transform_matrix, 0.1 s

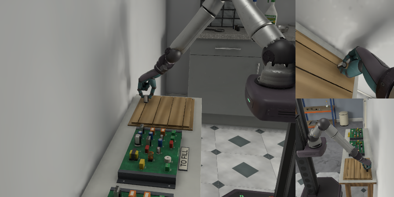R 577 -190 35, 3 0 -100, 100 0 3, 9, tips 15 30 124, 16 64 125, 6 44 72, -10 41 64, -21 40 57. Base. Camera 347 1111 586, 15 -91 -39, -99 -17 -1
matrix: 0.001 0.999 0.035 0.577 1.000 -0.001 -0.003 -0.190 -0.003 0.035 -0.999 0.035; gripper: 0.009; thumb: 0.015 0.030 0.124; index: 0.016 0.064 0.125; middle: 0.006 0.044 0.072; ring: -0.010 0.041 0.064; little: -0.021 0.040 0.057
base: 0.000 0.000 0.000

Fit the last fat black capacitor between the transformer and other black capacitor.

matrix: 0.001 0.999 0.035 0.576 1.000 -0.001 -0.004 -0.190 -0.004 0.035 -0.999 0.050; gripper: 0.000; thumb: 0.016 0.043 0.120; index: 0.017 0.052 0.121; middle: 0.006 0.044 0.069; ring: -0.010 0.041 0.061; little: -0.020 0.040 0.055
